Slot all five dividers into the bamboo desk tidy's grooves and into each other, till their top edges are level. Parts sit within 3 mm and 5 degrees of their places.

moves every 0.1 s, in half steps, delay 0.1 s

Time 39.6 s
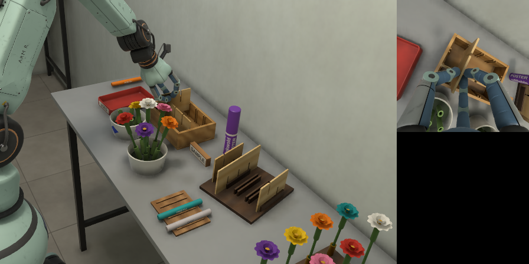C534 R489673555539587531555504417008t500485647i509506646m492507645e429562481

R501462503i503501501m498501501
R505476516i503501501m497500501
R509494527i503501501
R507510521m497500501
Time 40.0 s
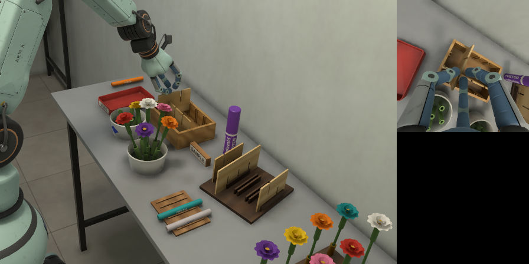C534 R490667557539587531555504417012t500485647i512507646m489507645e428560479

R503520508
R500522500i501500500
R498526499
R500530500m495502503
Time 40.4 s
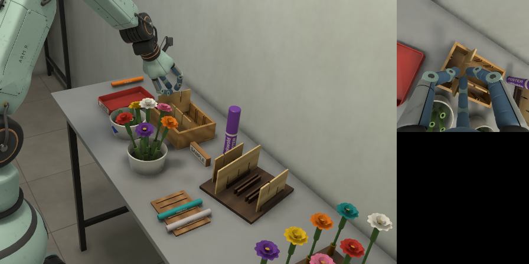C534 R491670559539587531555504417012t500485647i513508647m491506644e429562482

R500528500m494503503
R501524498m492503504
R501520498m491504504
R501514498
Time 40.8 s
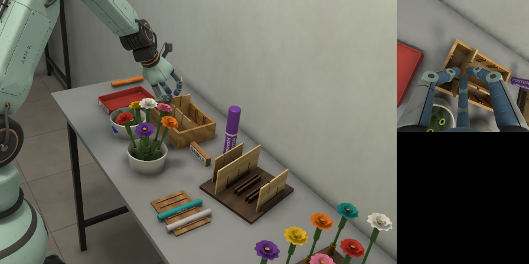C534 R491675559539587531555504417012t500485647i513508647m491506645e431564484

Rm491504504
Rm490505505
Rm489505505
Rm488506505
Rm487506506
Rm487507506
R503496499m486507506
R501480498t500496500i503502500m482509506
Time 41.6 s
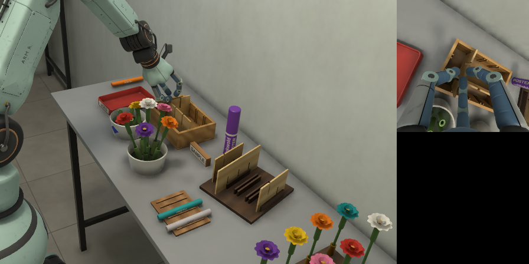C534 R490675559539587531556504417012t500485647i513508647m490506645e431564485

R501452498m482509504
R503426495m487507502
R512404484498498499500m503499498
R528398467497496501500m509496497
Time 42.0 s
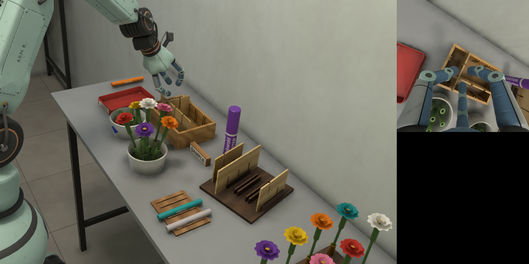C534 R491664558539587531556504417030t500481647i516509647m472515650e428561480

R546414443496494503500m511495497
R562444419496492503500
R576470406496490503500
R579488398495490502500
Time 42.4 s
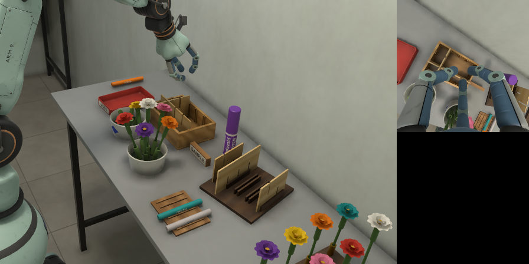C534 R502647544536588531560504420023t500481647i516510647m483510647e424556470

R583498396495488502500
R582500398495488502500
R583502396495490502500
R580508397495490502500
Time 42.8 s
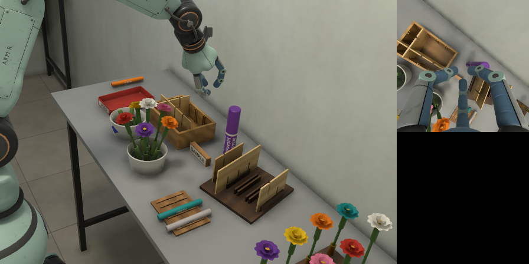C534 R521646522532589531566502425022t500481647i516510647m483510647e429556466

R578526400493490501500
R570544412493490501500
R553564433495492502500
R536576455
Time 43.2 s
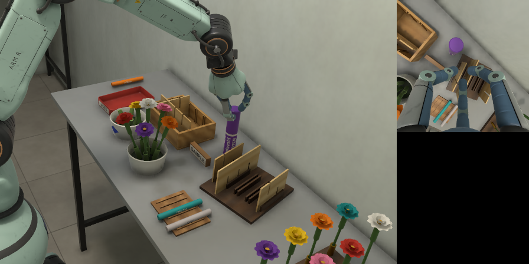C534 R537653502528591530572501430022t500481647i516510647m483510647e440560463

R517574479498498499500
R506562492
R501542498
R500524500
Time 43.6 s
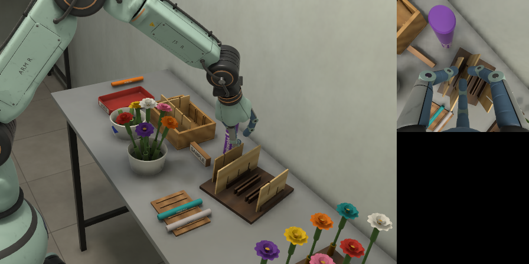C534 R540668497528592530573500431022t500481647i516510647m483510647e450566464

R497512501
hold
hold
hold
hold
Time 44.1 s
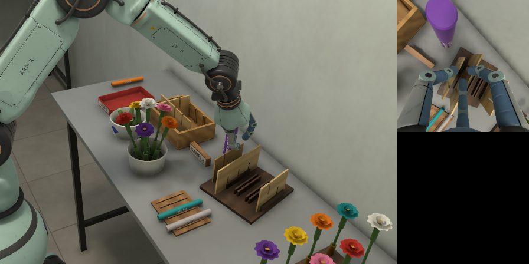C534 R540670497528591529573500431022t500481647i516510647m483510647e451567464

R499514502
R498526504
R498536504
R497538501t500505500i496497500m505497500
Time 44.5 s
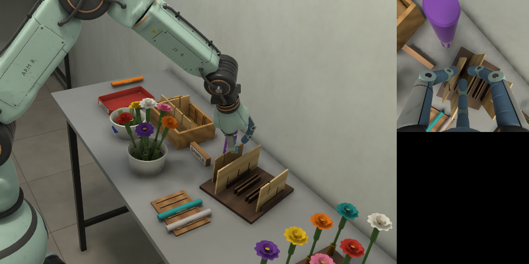C534 R540675498528591529573500431022t500481647i516510647m483510647e453568465

R497532501
R498522504t500505500i495497500m505497500
Rt500505500i495497500m506497499
Rt500505500i495497500m505497500
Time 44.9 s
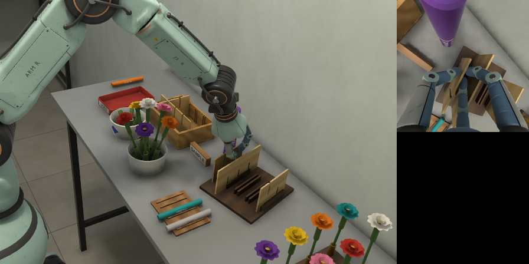C534 R539680498528592529572500431012t500486647i512507647m488507647e455570465

Rt500505500i495497500m505497500
Rt500500499i499499500m505497500
Rt500502499i498498499m502498499
R500502500t500510495i490493493m509493493
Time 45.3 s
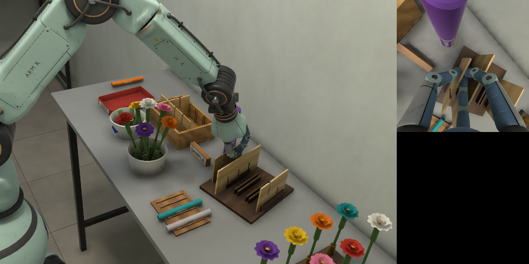C534 R539680498528591529573500431005t500488647i509506648m493505648e455570465

Rt500517491i482489487m516489487
Rt500520488i478486483m520486483
R500496500i479487484m519487485
R500486500t500519489i482488486m519487485
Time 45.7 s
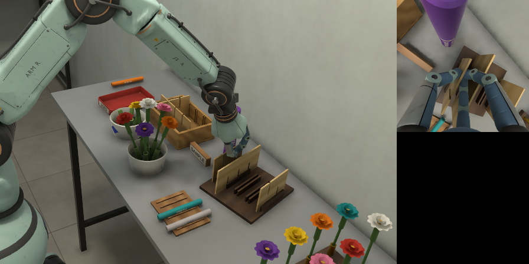C534 R539680498528591529573500431000t500490646i504504645m496504645e455570465

R500470500i481488485
R500442500t500518490
R501412498
R499386497
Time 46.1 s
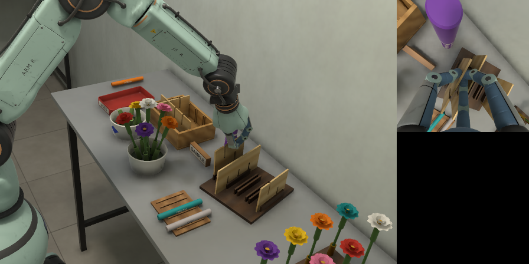C534 R540671498528591529573500431000t500490646i504504645m496504645e452567465

R498370499
R500362500
R501362503499498502500
R499372511493488501500t500519489
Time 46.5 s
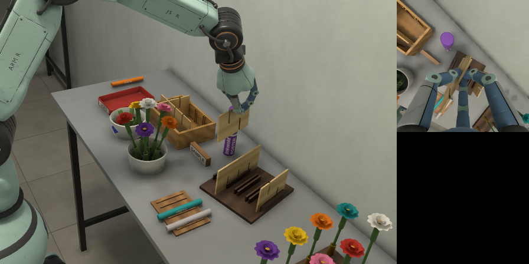C534 R539642498528591530573500431000t500489647i505504645m495504646e442561462

R495390520487476500500
R492426534481462497500
R490458547476448495500
R489486550473442491500
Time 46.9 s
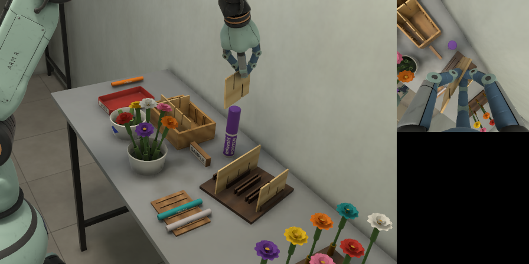C534 R538622503523594525586492450000t500490647i505504645m495504646e440560462

R487498549474440489500
R483504547478438487500
R481508547482436487500
R481510544487436487500
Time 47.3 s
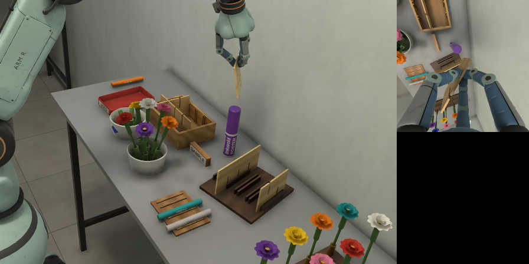C534 R534621514522596518597478496000t500490647i505504645m495504646e441562467

R480514541491434487500
R478516540495434488500
R475516537496434489500
R473520536499432493500
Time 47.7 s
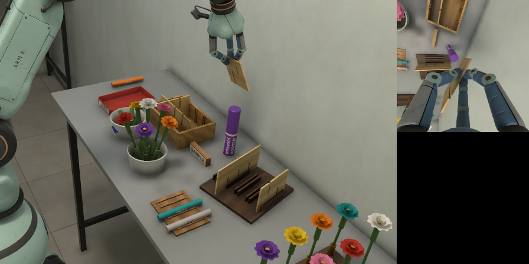C534 R530624523522595523585470544000t500490647i505504645m495504646e439561469

R472524533501432498500
R472528529500432504500
R470530525498434508500
R468534524496434513500
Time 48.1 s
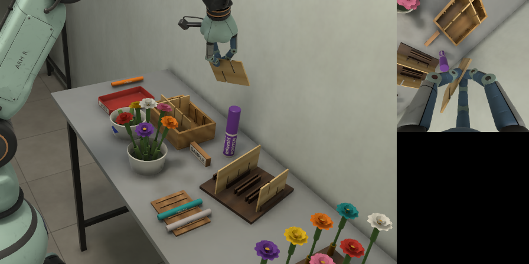C534 R523630530509595531552469580000t500490647i505504645m495504646e440562470

R467538522493434519500
R466542519488436521500
R463542515485438522500
R463542515483438521500
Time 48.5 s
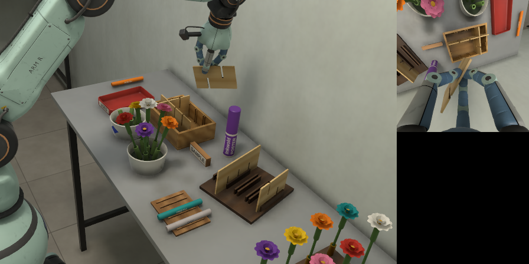C534 R515638534482596522511480597000t500490647i505504645m495504646e450570476

R463542517480438517500
R465542516480444513500
R469542514481448511500
R474540512484454510500
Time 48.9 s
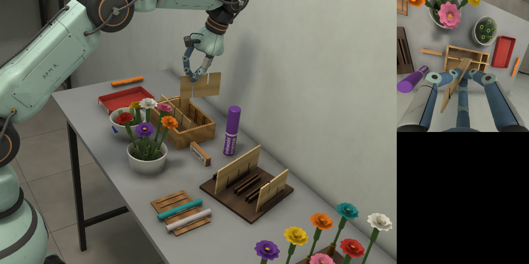C534 R506647537467594497468492595000t500490647i505504645m495504646e457582486

R479538510486464506500
R484536505489476504500
R489530504495486502500
R496522500497494501500
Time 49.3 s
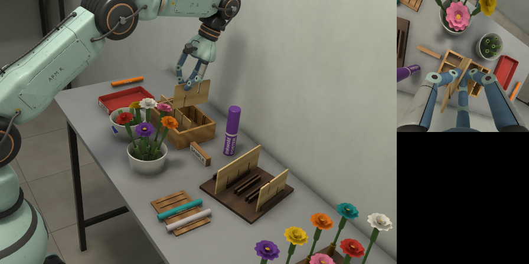C534 R502655538466592480447499585000t500490647i505504645m495504646e458589494

R500514500
hold
hold
hold
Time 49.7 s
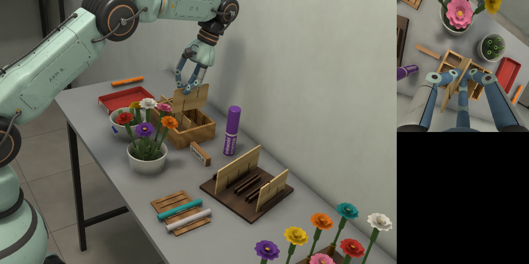C534 R502658538466592478445499584000t500490647i505504645m495504646e458590495

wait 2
R499502502499498497500
R497506501500496496500
R497510501501496494500
R497512501500496491500
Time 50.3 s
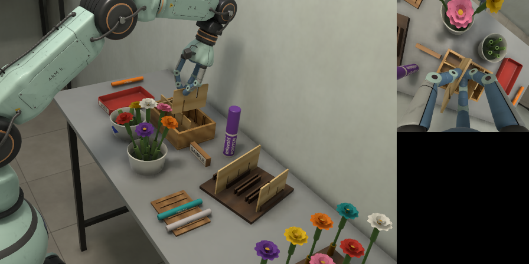C534 R501659538468592478444500583000t500490647i505504645m495504646e457589495

R497518501
R500522500
R502524501
R500524500
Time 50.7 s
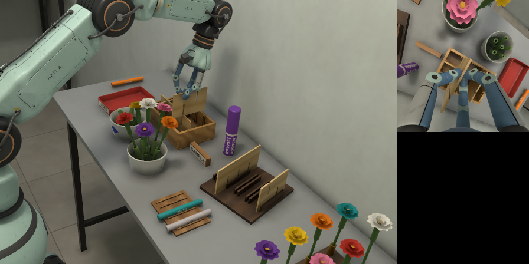C534 R501663538472593477443503582000t500490647i504504645m496504645e456588495

R500522500
R500520500
R500514500
hold
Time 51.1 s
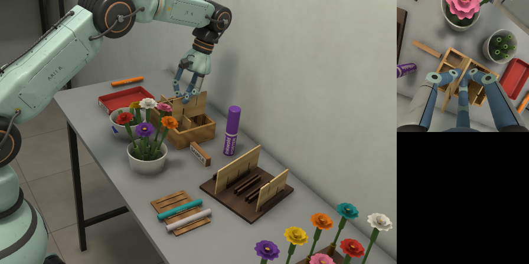C534 R501666538472593477443503582000t500490647i505504645m495504645e456589495

hold
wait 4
R500508500
R501512498498502499500
R499516497
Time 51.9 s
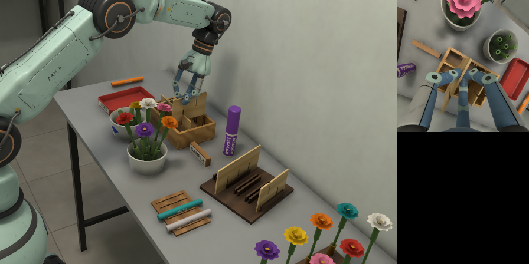C534 R501667538472593477443503582000t500490647i505504645m495504645e457589495

R498518499500500500500
R500518500
R500520500
R502524501499500502500
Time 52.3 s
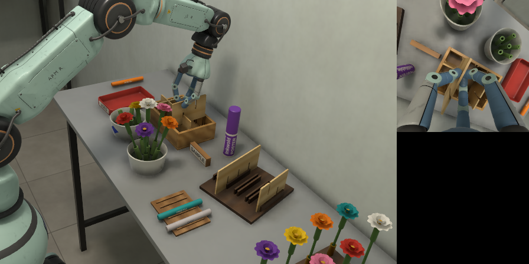C534 R501670538472593477443503582000t500490647i505504645m495504645e457589495

R502524501
R504522502
R502520501
R502514501
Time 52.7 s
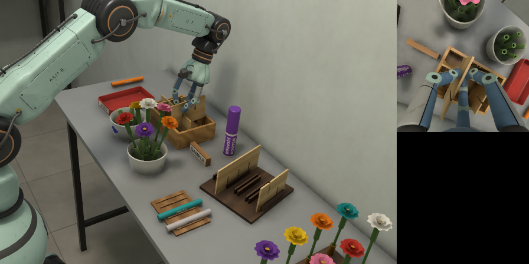C534 R501674538471593477443503582000t500490647i505504645m495504645e458591496

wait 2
R502504501t500514492i485491489m515490489
R502502501t500505498i494497497m505497497
R501500503t500499500i501500500m499500500
R500498504t500497500i502501500m497501500
R499488502t500496500i504502500m497502500
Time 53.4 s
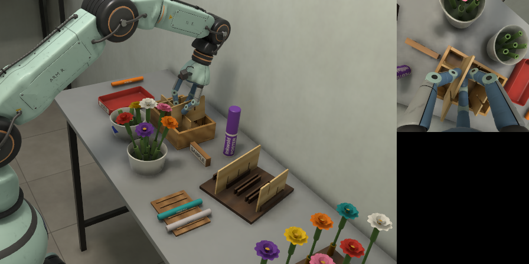C534 R501674538471593477443503582002t500488647i506505645m494505646e458592496

R499474502t500497499
R500458500m498501500
R502452501t500500499i502501500m496502500
R505458503i502501501
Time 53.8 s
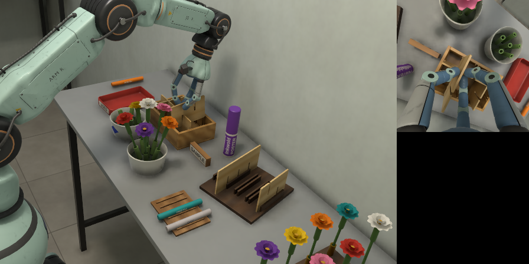C534 R501669539471593477443503582010t500484647i510506645m491506646e457590496

R513468504i503501501m496501500
R534484512m498500501
R550496520t500500501
R547506519m499500501
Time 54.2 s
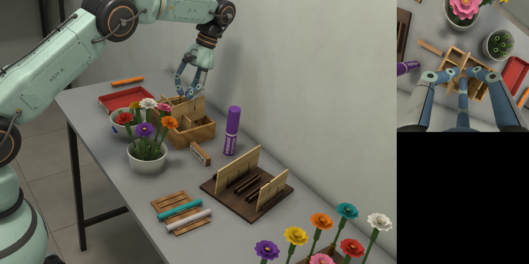C534 R506662541471593477443503582014t500485646i513507646m487508646e461598498

R532510511
R513512504
R502514501
R498512499
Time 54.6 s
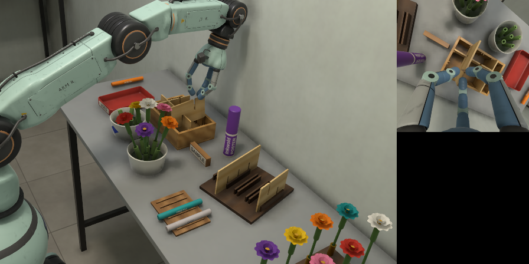C534 R512663543471593477443503582014t500484647i513507646m487507647e465606500

R496512498
R498508499m497502501
hold
R500504500m496502501
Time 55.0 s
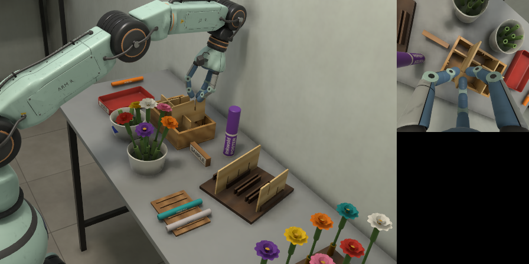C534 R511665543471593477443503582013t500484647i513507646m489507646e465605500

Rm496502502
Rm496502502
Rm496502502
hold
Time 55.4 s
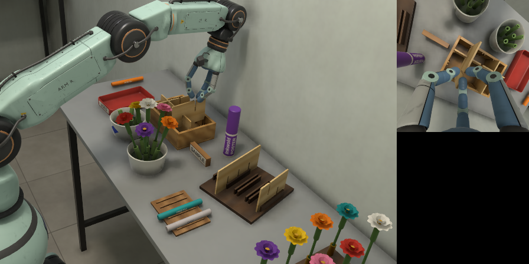C534 R511665543471593477443503582014t500484647i513507646m488507646e465605500

Rm496503502
R498500499
R493496496m496503502
R487490491
R471492481m497502502
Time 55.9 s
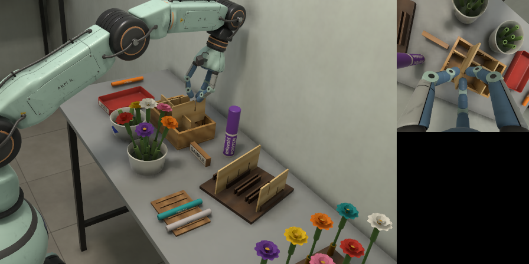C534 R510665542471593477443503582016t500484647i513507646m485509647e464604499

R456496472m501499500
R456500472m502498499
R468504480m503498498
R485514490m502499499
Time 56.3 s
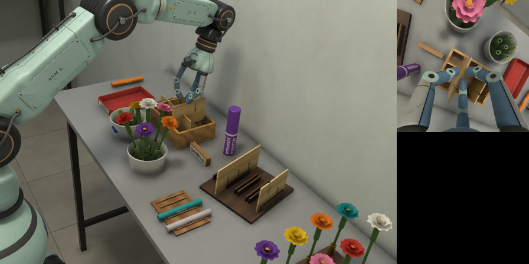C534 R502664537471593477443503582016t500484647i513507646m485508647e458590495

R495522497
R500524500
R500528500
R501528498m494503503
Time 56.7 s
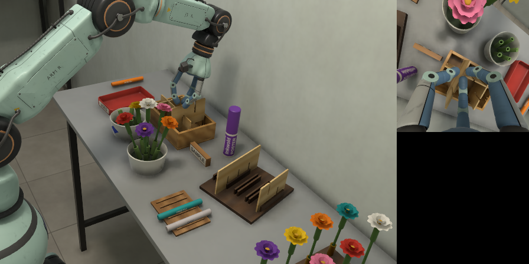C534 R501668536471593477443503582011t500484647i513507646m492506644e456588494

R501530498m493503504
R500530500m491504504
R500530500m490504505
R500528500m489505505
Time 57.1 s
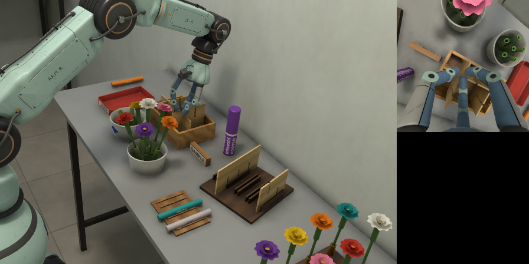C534 R501673536471593477443503582011t500484647i513507646m492505644e457589495

R500524500m489505505
R500516500m488506505
Rm488506506
Rm487507506
Rm486507506
